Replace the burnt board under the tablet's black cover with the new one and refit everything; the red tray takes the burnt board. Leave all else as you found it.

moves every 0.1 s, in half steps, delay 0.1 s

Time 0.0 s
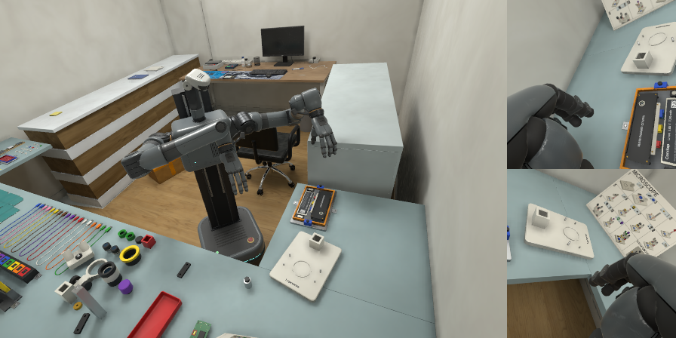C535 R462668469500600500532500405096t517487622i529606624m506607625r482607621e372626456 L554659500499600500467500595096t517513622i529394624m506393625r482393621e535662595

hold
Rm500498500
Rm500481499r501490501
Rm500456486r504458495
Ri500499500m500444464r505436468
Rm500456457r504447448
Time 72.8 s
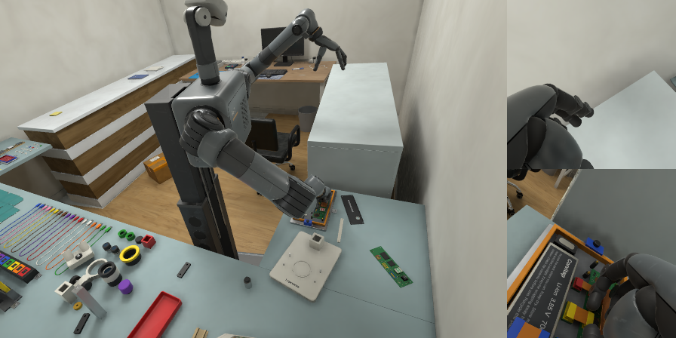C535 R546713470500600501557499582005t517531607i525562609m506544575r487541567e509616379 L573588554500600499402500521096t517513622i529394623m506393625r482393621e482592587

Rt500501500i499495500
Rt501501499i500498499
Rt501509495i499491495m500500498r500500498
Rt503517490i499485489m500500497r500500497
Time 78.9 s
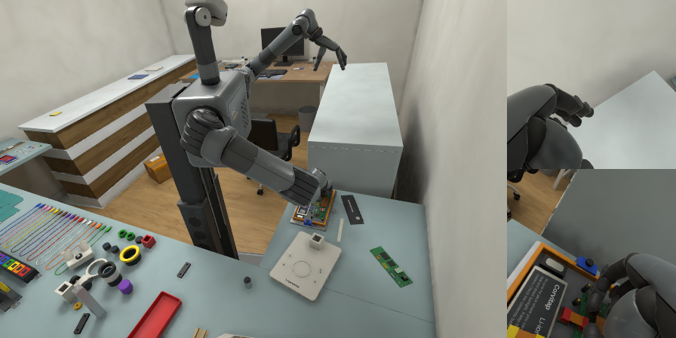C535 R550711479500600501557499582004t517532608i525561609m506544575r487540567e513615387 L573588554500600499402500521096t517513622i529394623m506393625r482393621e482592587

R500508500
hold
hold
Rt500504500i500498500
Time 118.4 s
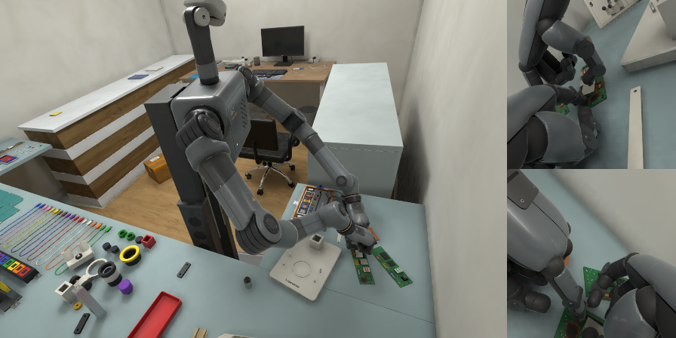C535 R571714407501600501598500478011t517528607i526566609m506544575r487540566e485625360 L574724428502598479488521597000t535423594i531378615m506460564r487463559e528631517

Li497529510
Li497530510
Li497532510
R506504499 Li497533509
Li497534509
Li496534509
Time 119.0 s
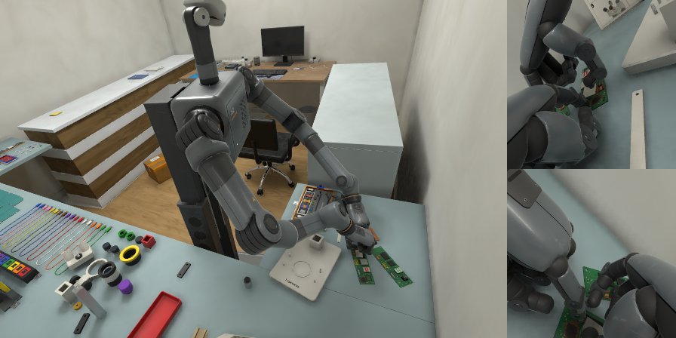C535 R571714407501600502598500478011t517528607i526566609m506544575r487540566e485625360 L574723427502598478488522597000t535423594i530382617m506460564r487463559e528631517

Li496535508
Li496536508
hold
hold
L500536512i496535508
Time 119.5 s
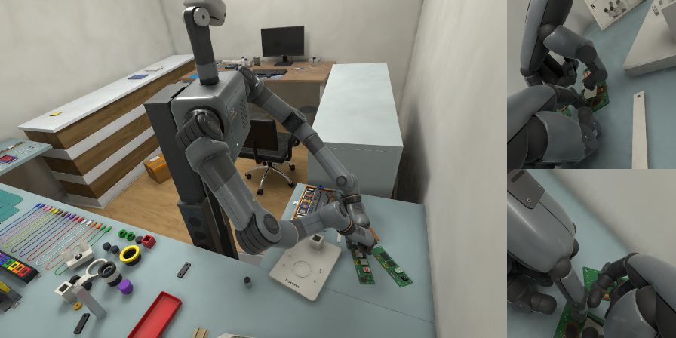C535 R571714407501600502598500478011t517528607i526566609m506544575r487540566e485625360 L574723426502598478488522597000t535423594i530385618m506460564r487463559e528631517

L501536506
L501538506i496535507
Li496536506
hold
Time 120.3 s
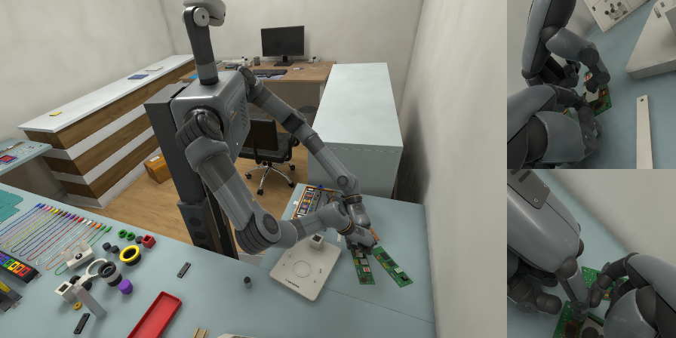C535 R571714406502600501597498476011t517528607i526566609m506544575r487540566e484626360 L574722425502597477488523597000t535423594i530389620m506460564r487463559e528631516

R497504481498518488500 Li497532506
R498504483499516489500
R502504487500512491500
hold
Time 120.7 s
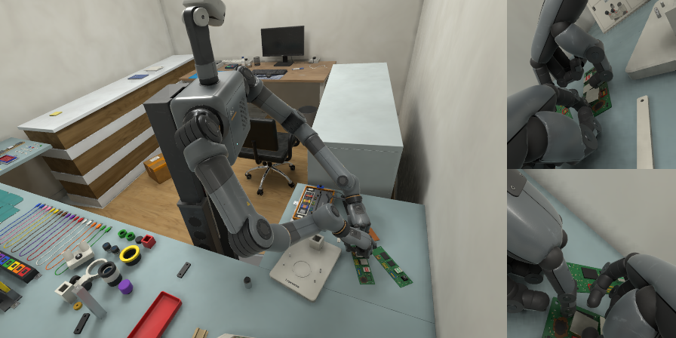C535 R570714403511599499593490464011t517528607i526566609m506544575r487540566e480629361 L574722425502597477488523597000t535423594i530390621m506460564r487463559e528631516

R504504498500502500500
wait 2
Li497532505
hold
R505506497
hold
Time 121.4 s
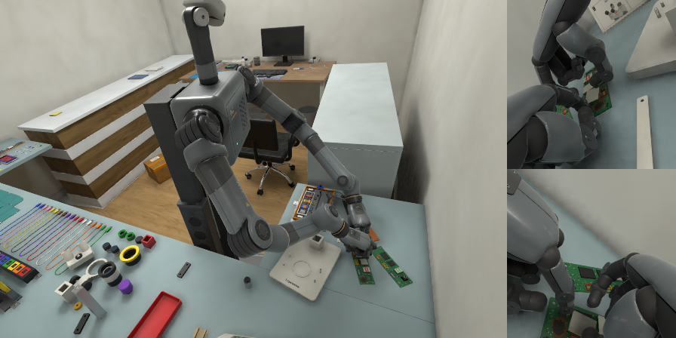C535 R570714403512599499592488463011t517528607i526566609m506544575r487540566e479630361 L574722425502597477488523597000t535423594i530390621m506460564r487463559e528631516

R506506499
hold
hold
hold
R504508498
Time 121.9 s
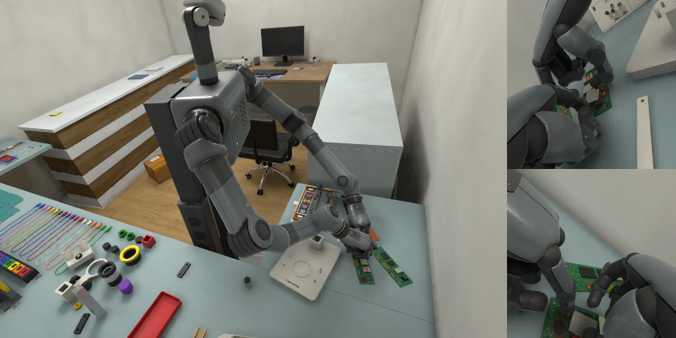C535 R570714403512599499592488463011t517528607i526566609m506544575r487540566e479630361 L574722425502597477488523597000t535423594i530390621m506460564r487463559e528631516

R504512498499500498500
R504514500
R504514500
R504512500
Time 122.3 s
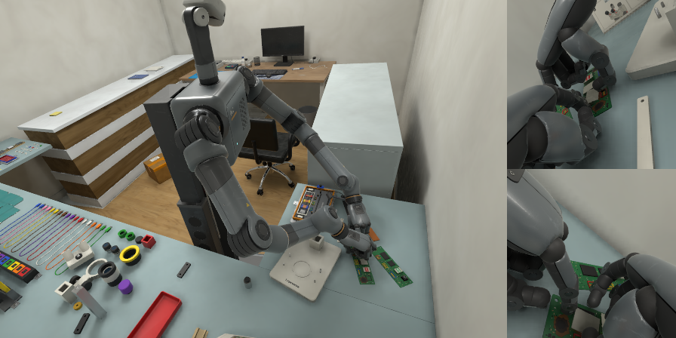C535 R570716403513599498592487463011t517528607i526566609m506544575r487540566e479631362 L574722425502597477488523597000t535423594i530390621m506460564r487463559e528631516

R504512500 Li497531505
R505508497
hold
Rt500502500i500497500
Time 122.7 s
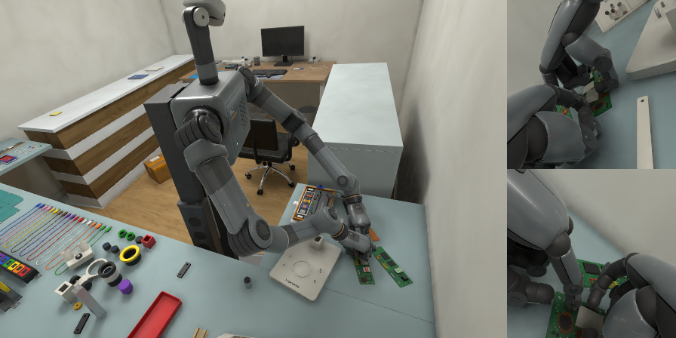C535 R570717403513599498592487463011t517528607i526566609m506544575r487540566e479631363 L574722425502597477488523597000t535423594i530390621m506460564r487463559e528631516

Rt500504500i500495500
Ri500495500
Rt500503500i500495500
Rt501501499i500497498
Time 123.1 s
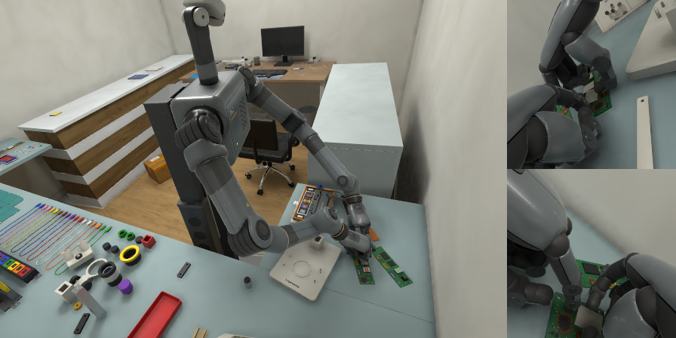C535 R570717403513599498592487463007t517529608i525562610m506544575r487540566e479631363 L574722425502597477488523597000t535423594i530390621m506460564r487463559e528631516

Rt501507496i499492495m500500497r500500498
Rt502512494i499488492r500500497
Rt502514493i499487492m500500497
Rt502515493i499486492m500500497r500500497
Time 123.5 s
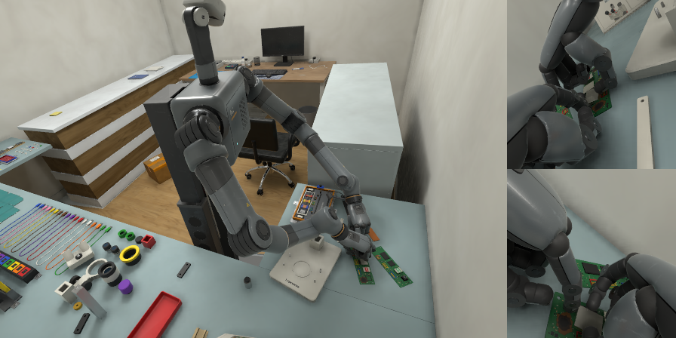C535 R570717403513599498592487463008t517529608i525562609m506544572r487540564e479631363 L574722425502597477488523597000t535423594i530390621m506460564r487463559e528631516

Rm500500497r500500497
Rm500500497
Rm500500497r500500497
hold
Rm500500497r500501497
R504500500
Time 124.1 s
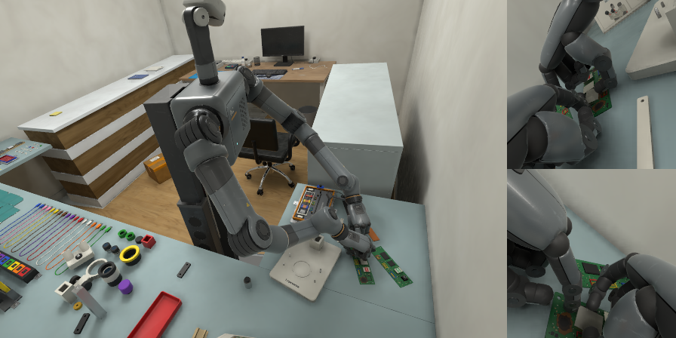C535 R570717403513599498592487463008t517529608i525562609m506544568r487540560e479631363 L574722425502597477488523597000t535423594i530390621m506460564r487463559e528631516

R504494500m500500497r500501498
R505490497
R505488497
Rm500501499r500501499 Li497530505
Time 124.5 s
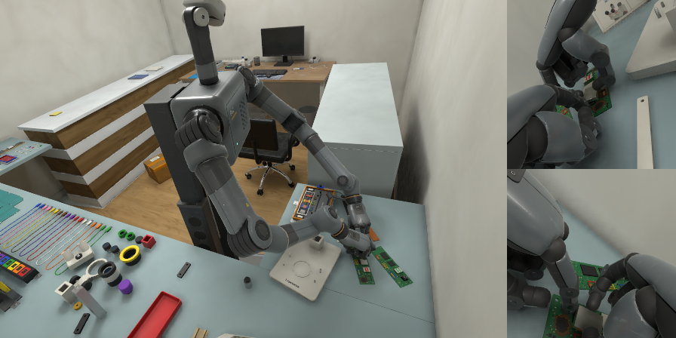C535 R570715403513599498592487463008t517529608i525562609m506544565r487542557e479631362 L574722425502597477488523597000t535423594i530390621m506460564r487463559e528631516

R506500499
hold
hold
R508498498499496503500e509490495 L502532515
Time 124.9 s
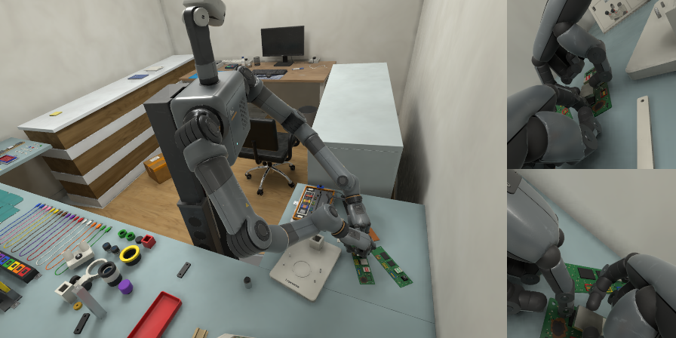C535 R570714403513599498592487463008t517529608i525562609m506545564r486543556e479630361 L574722425502597477488523597000t535423594i530390621m506460564r487463559e528631516

R514492497499492503500e513484491 L501522513
R531492494501484506500 L501512513
R545494494500476509500 L500506512
R552496492500472509500 L501498511i498524503
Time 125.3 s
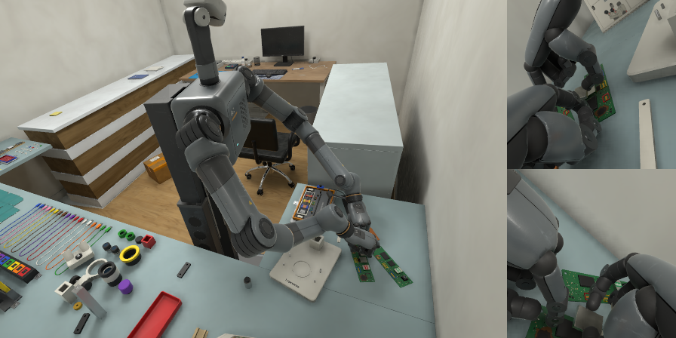C535 R575712402510599499595490471008t517529608i525562609m506545564r486543556e481627360 L574720425501598480488520597000t535423594i529400623m506460564r487463559e529629518

R557498491500470509500 L503492510513502499500i498516502
R557500491501470511500 L505488504518504499500i499509501
R555502492500470509500 L505488497521504500500i500502500
R546510493499472507500 L504492495515502498500i501494500
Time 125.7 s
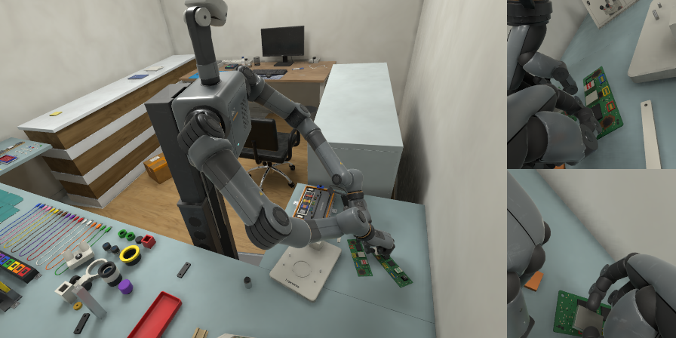C535 R586712400503600501600497494008t517529608i525562609m506545564r486543556e491622361 L575717427501599488490512599000t535424595i527413626m506460564r487463559e532626520

R536516494499476507500 Li502482497
R520516496500484504500 Li502480496
R508514498499492503500 Li502484496
R500510500 Li501492497
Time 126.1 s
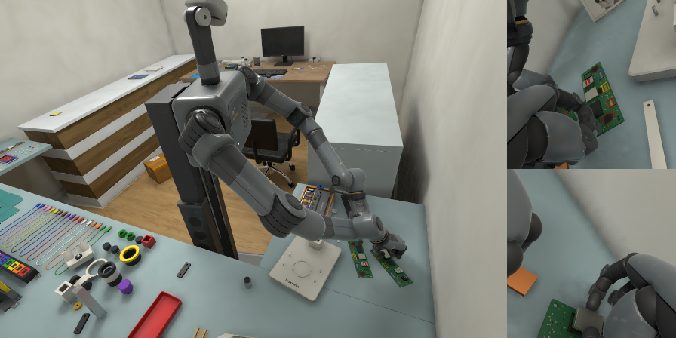C535 R593715399498600501600502509008t517529608i525562609m506545564r486543556e500618366 L575716426501600493491507599000t535423594i529395623m506460564r487463559e533624518

hold
hold
hold
hold
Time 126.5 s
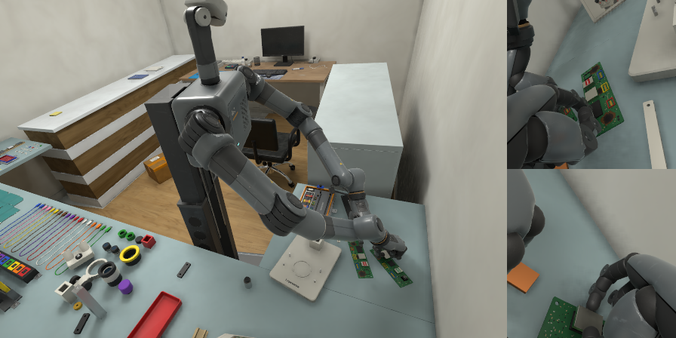C535 R593716399498600500599502510008t517529608i525562609m506545564r486543556e500618367 L575716426501600493491507599000t535423594i529390621m506460564r487463559e533624518

hold
R498500501
R495498503
hold
R497498499
hold
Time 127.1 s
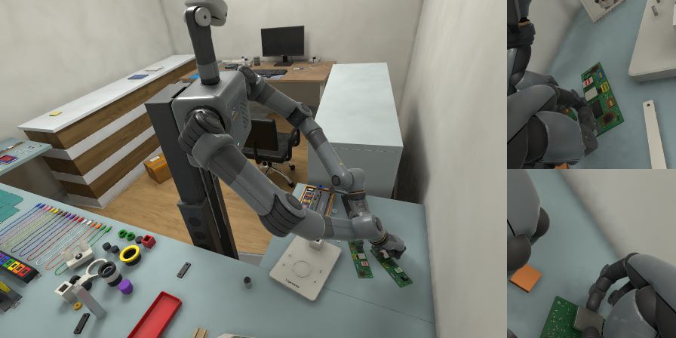C535 R592716399498600500600502510008t517529608i525562609m506545564r486543556e500618367 L575716426501600493491507599000t535423594i529390621m506460564r487463559e533624518

hold
R500504500
R500508500
hold
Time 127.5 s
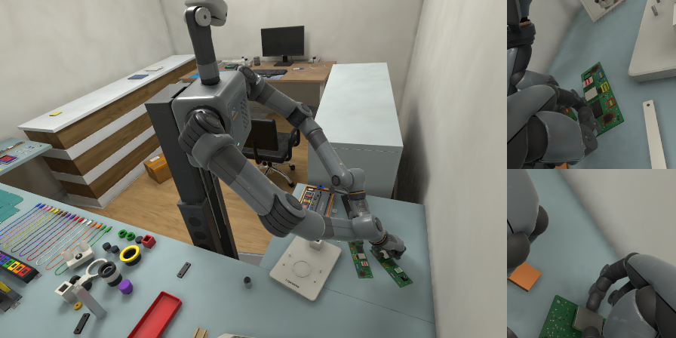C535 R592716399498600500600502510008t517529608i525562609m506545564r486543556e500618367 L575716426501600493491507599000t535423594i529390621m506460564r487463559e533624518

hold
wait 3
R502498499
Re504494498
Rt503516493i499486493
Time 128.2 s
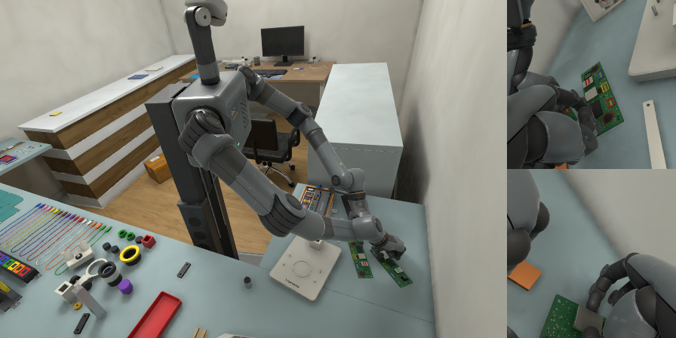C535 R592716399498600500600502510008t517529608i525562609m506545564r486543556e500618367 L575716426501600493491507599000t535423594i529390621m506460564r487463559e533625518

hold
hold
R500502500502500499500
R499504503
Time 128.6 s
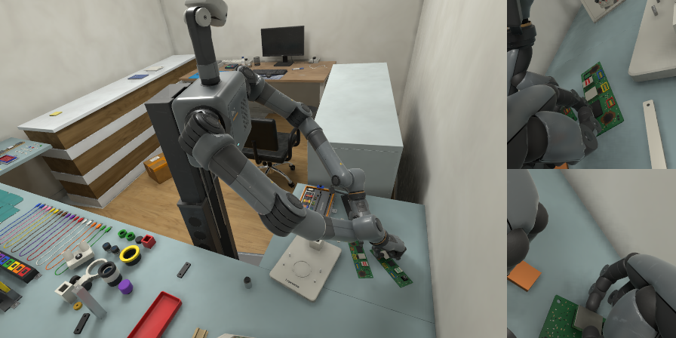C535 R592716399498600501600502510008t517529608i525562610m506545564r486543556e500618367 L575716426501600493491507599000t535423594i529390621m506460564r487463559e533625518

R499506503
R501506502
R500508500
R498512501
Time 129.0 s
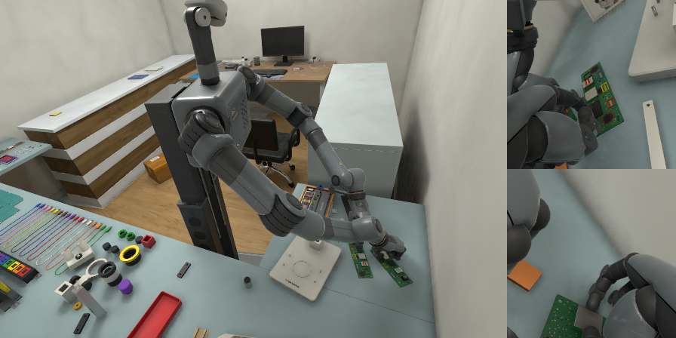C535 R592717399499600501600501510008t517529608i525562610m506545564r486543556e500619368 L575716426501600493491507599000t535423594i529390621m506460564r487463559e533625518

R498516501
R498518501
hold
hold
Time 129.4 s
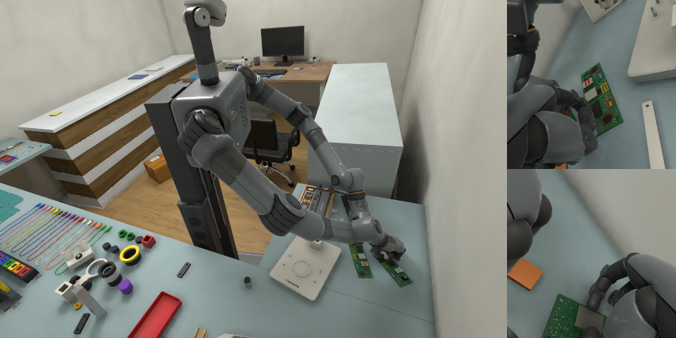C535 R593718400499600501600501510008t516529607i525562609m506545564r486543556e500619369 L575716426502600493491507599000t535423594i529390621m506460564r487463559e533625518

hold
R499510498
R499506498t503512495i499489494
Rt501504499i500496499
Rt500499500i500501500
R497506499t500499500
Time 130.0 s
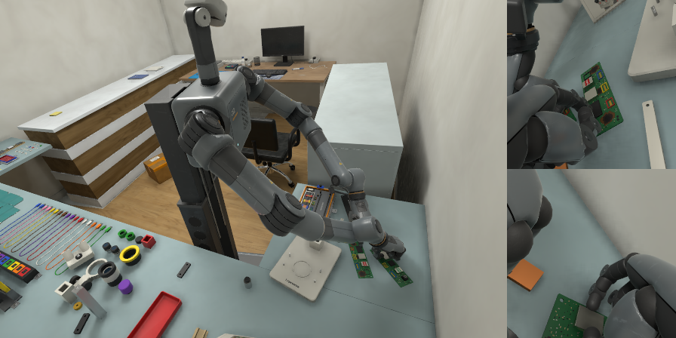C535 R593718400499600501600501510008t516529607i525561609m506545564r486543556e500619368 L575716426501600493491507599000t535423594i529390621m506460564r487463559e533625518

Rt500498500i500503500
Rt500498500
R499502498t500498500
R497498499t500498501
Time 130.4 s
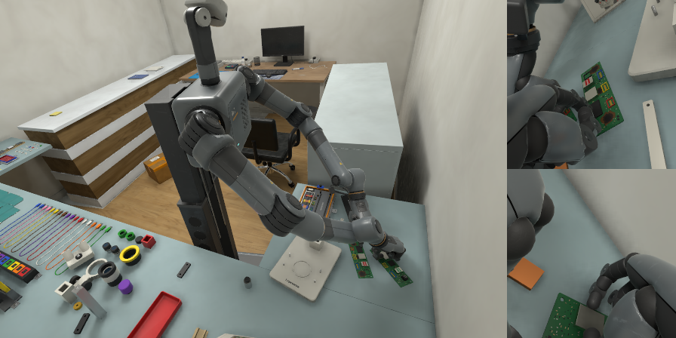C535 R593718400499600501600501510010t516528607i525563609m506545564r486543556e500619368 L575716426501600493491507599000t535423594i529390621m506460564r487463559e533625518

R498494501t500497501i500502501
Rt500498501
R502498499t500501500i500501500m500499505r500499504
Rt501502500m500500506r500498506
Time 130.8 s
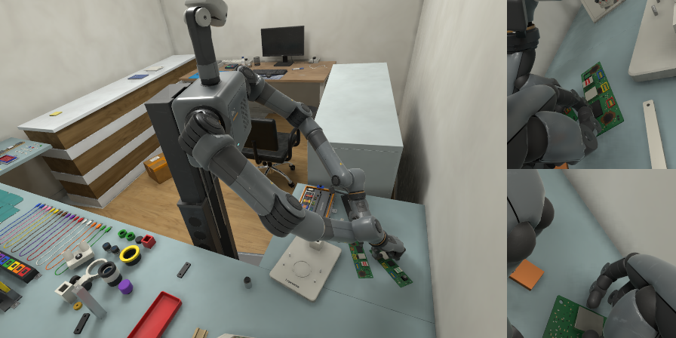C535 R592718400499600501600501510013t516525608i526565610m506545564r486543556e500619368 L575716426501600493491507599000t535423594i529390621m506460564r487463559e533625518

Rm500500506r500498508
R500498500m500500506 L499500498
R498488501m500499505r500500504 L498506492
R496478500500504500500m500499504 L495514487
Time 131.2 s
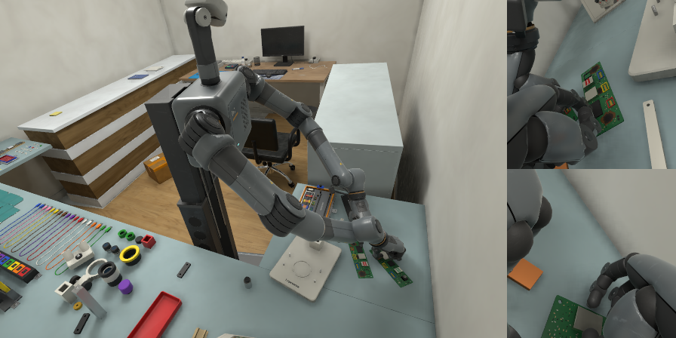C535 R592717399498600501600501510012t517527608i526565609m506545570r487540564e500619368 L575716426501600493491507599000t535423594i529390621m506460564r487463559e533625518

R479470500500512500500 L495516487
R459468500500522500500m500500501r500500501e467492461 L495516491
R438476500499530498500e452502458 L496518502
R425490500499532498500e443514463 L496522509
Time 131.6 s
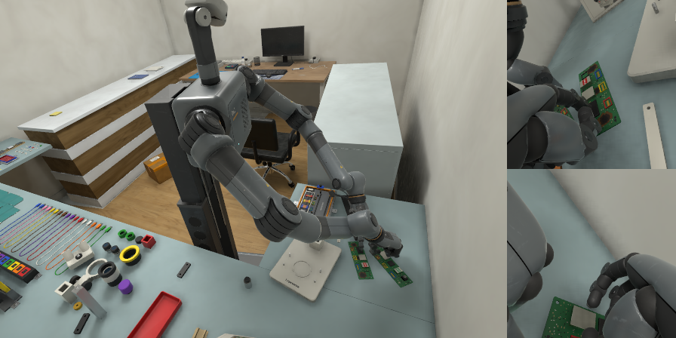C535 R588711399499600501600501501011t517527608i526565609m506544574r487541566e496617362 L574719423501600492491508599000t535423594i530388620m506460564r487463559e532626515

R427506499500530500500e447520474 L499528514
R442514498500526500500e461520487 L500534516i499505502
R468522500500516500500e477518499 L498534513
R490524499500508500500e492514507 L499534510508502502500i499510505
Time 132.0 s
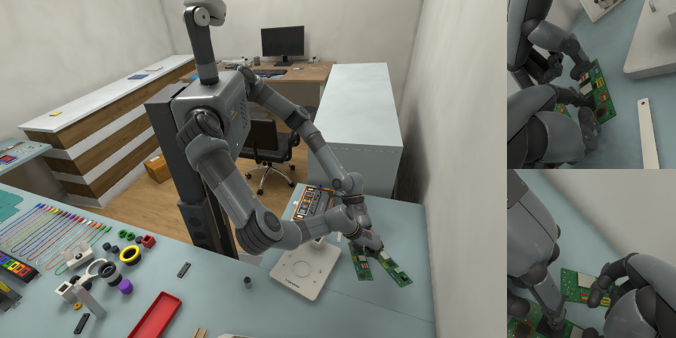C535 R572711400500600501598500479011t517527608i526565609m506544575r487540567e485620356 L574720425502599489490511599000t535423594i531380616m506460564r487463559e531627515

R499518498 L500530504i499513506
R502510499 L499528503i498515507
L497526499i498517508
L499526498i498518508
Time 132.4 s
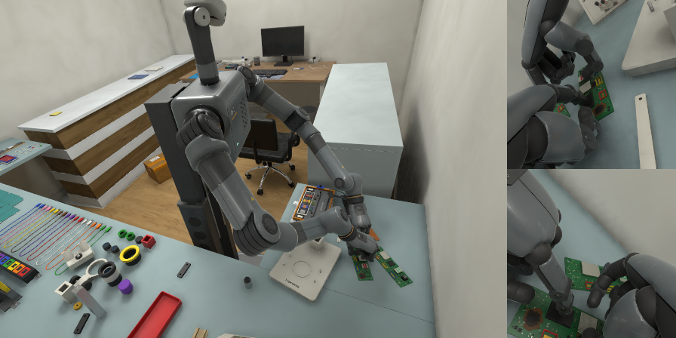C535 R571714400500600501597500475011t517527608i526565609m506544575r487540567e484622357 L574721425501599487491513599000t535423594i531378615m506460564r487463559e531628515

Li498519508
Li498520508
L499530503i498520508
Li498521508
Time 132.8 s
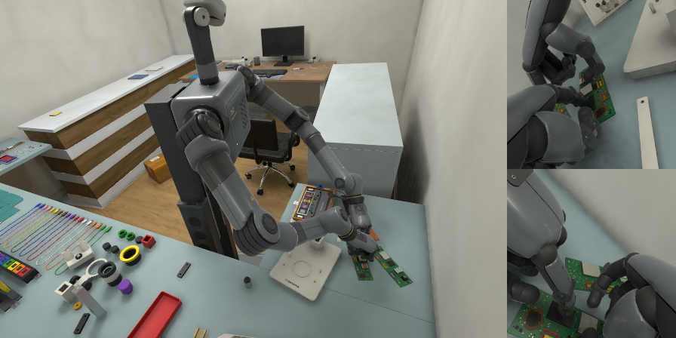C535 R571714400500600501597500475011t517527608i526565609m506544575r487540567e484623357 L574721424501599486491514599000t535423594i530382616m506460564r487463559e531628514

Li498521508
Li498522508
Li498523508
Li497524508
R505504497 Li497525507
R509506495
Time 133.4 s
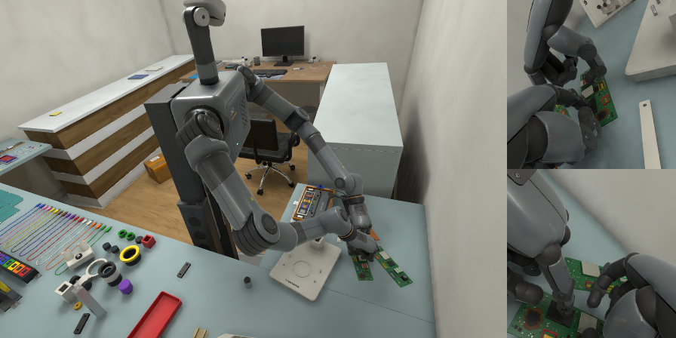C535 R571714400501600501597500475011t517527608i526565609m506544575r487540567e484622357 L574720424502599485491515598000t535423594i530386619m506460564r487463559e531628514

hold
Li497525506
Li497526506
hold
L500536512i497527506
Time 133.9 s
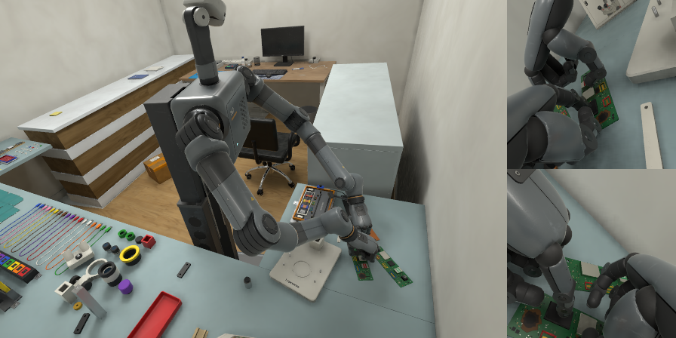C535 R571714399501600501597500475011t517527608i526565609m506544575r487540567e484623357 L574720423501599485491515598000t535423594i530388620m506460564r487463559e531628514

L499528507
L499518503i497527506
L499510503e512486489
L499504507
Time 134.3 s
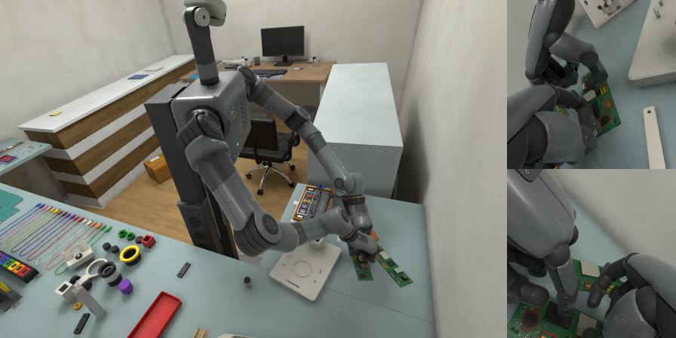C535 R571714399500600501597500475011t517527608i526565609m506544575r487540567e484623357 L574719422501599486491514599000t535423594i529393622m506460564r487463559e531627514

L501498513513500499500i498522503
L501494513i499515502
L500506504
L499518494i500500501
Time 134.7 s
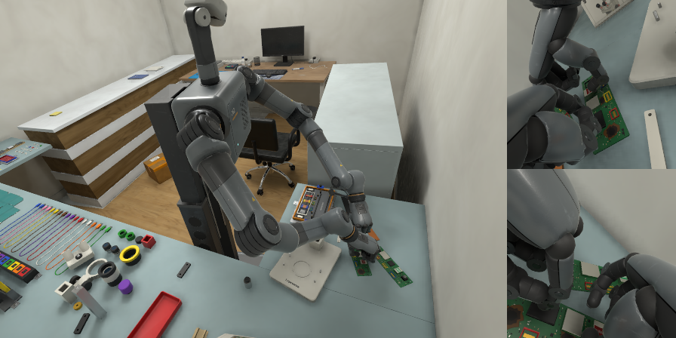C535 R572714399500600501597500475011t517527608i526565609m506544575r487540567e484623357 L574716423501600490491510599000t535423594i527410625m506460564r487463559e533625516

L498526496i500496500
L498534505i501492499
R503504496 L497542511i501494499
L498546513i500498499
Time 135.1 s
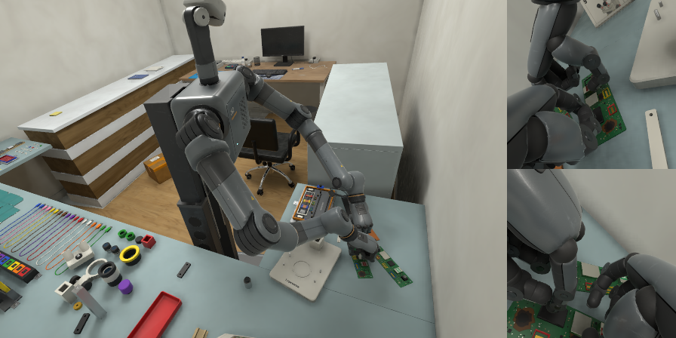C535 R571714400501600501597500475011t517527608i526565609m506544575r487540567e484623357 L574717423502599489491511599000t535423594i528402624m506460564r487463559e533625515

L496548514i500501500
R503504496 L495546512i500504501
L498540508
L500536504i499510504
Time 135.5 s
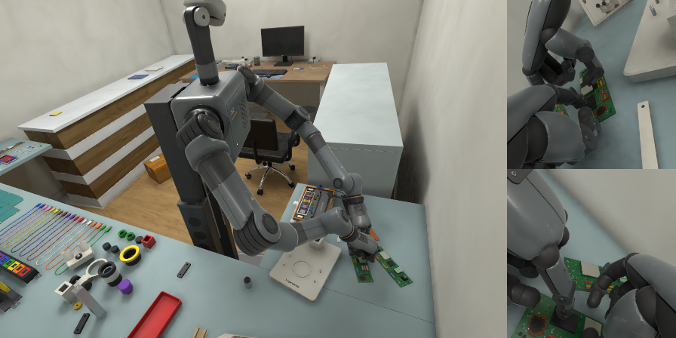C535 R571714399500600501597500475011t517527608i526565609m506544575r487540567e484623357 L573720424502599486491514599000t535423594i530384617m506460564r487463559e531627515

R504504500
L498530505i498514506
R504502500 L499530503i498517507
Li498518508
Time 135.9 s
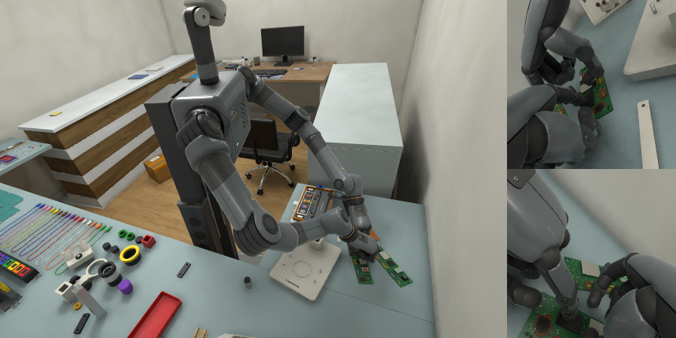C535 R571714399500600501597500475011t517527608i526565609m506544575r487540567e484623357 L574721423502599486490514599000t535423594i531381616m506460564r487463559e531627514

Li498520508
Li498521508
Li498521508
Li498522508
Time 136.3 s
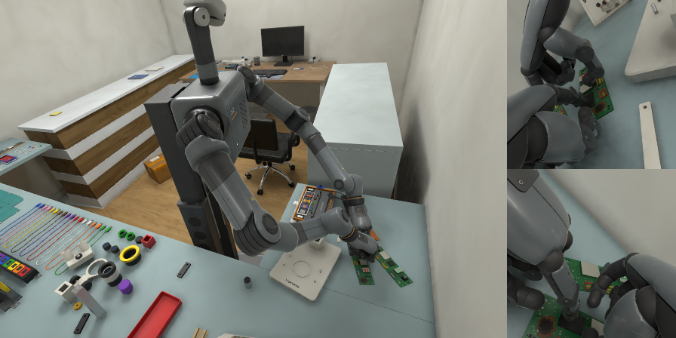C535 R571714399500600501597500475011t517527608i526565609m506544575r487540567e484623357 L574721423502599486491514599000t535423594i530382617m506460564r487463559e531627513

Li498524509
L499530507i497525509
L500530504i497526509
Li497529508
L500534509i497530508
hold
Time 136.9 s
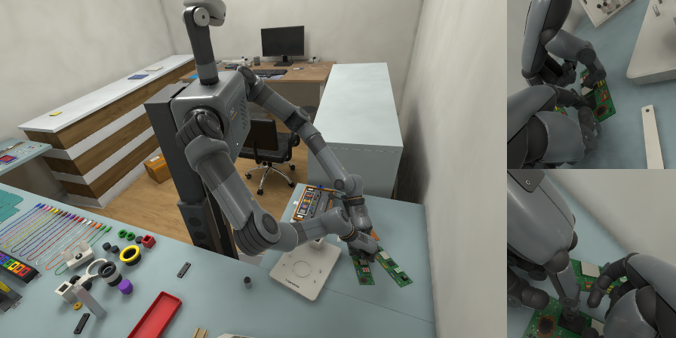C535 R571714399501600501597500475011t517527608i526565609m506544575r487540567e484623357 L574720422502599486491514599000t535423594i530385619m506460564r487463559e531627513

hold
L500536512i497528507
L500538509
L500538509i497528506
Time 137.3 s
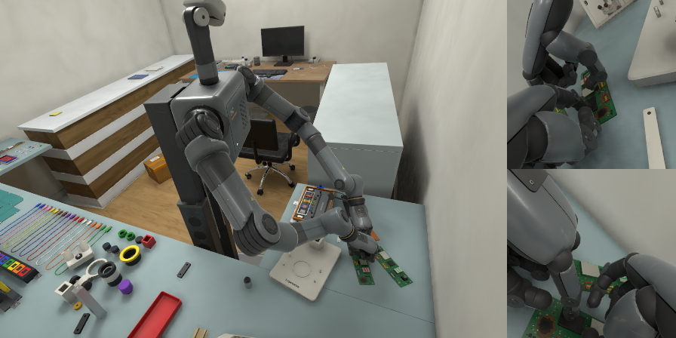C535 R571714399501600501597500475011t517527608i526565609m506544575r487540567e484623357 L574720421502599485491515598000t535423594i530388620m506460564r487463559e531627512

hold
Li497527506
Li497528505
R505502497 L501538513
R504494495 L500532509
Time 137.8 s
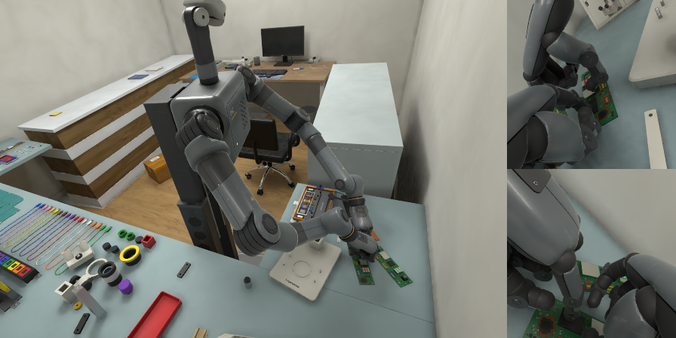C535 R571714399501600501597500475011t517527608i526565609m506544575r487540567e484623357 L574720421502599485491515598000t535423594i530390621m506460564r487463559e531627512

R503488489 L501524506
R501492477 L501518506
R499502469 L501510506
R498512476 L501504511i498522504
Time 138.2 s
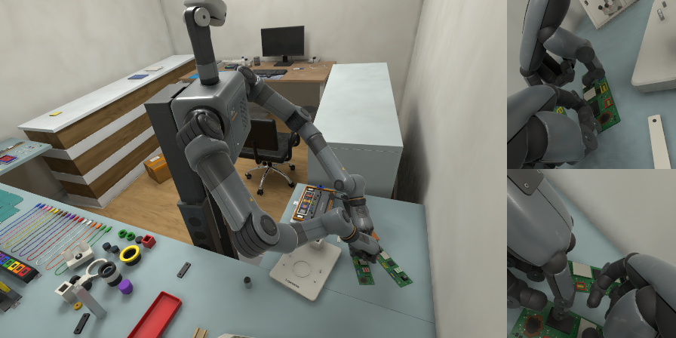C535 R571712396501600501597500475011t517527608i526565609m506544575r487540567e483621355 L574718419501599487491513599000t535423594i529396622m506460564r487463559e532627512

R501516490 L501498513i498520503e512484505
R502512499 L500498509
R501506502 L500500500i499508501
L497502490506498499500i500504500
